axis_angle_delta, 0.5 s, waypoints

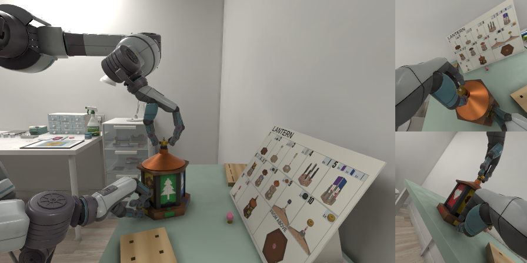R 541 -137 30, 47 48 -74, 52 53 67, 0, tips 21 44 153, 24 73 155, 9 54 93. L 600 -71 224, 0 -3 -100, -97 -23 0, 30, tips 21 -33 153, 34 -83 155, 9 -83 154. Base. Camera 657 -726 371, 7 98 -18, 100 -7 2

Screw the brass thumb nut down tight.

right position: 0.1 0.0 -0.3; rotation: -0.58 0.18 -0.79 0.2; gripper: 0.1; thumb: 0.0 0.0 0.0; index: 0.0 -0.5 -0.1; middle: 0.0 0.0 0.0
left position: -0.1 -0.1 -0.1; rotation: 0.08 0.00 1.00 17.0; gripper: 1.8; thumb: 0.0 -0.5 0.0; index: 0.0 0.5 0.0; middle: 0.0 0.6 0.0
base: 0.0 0.0 0.0
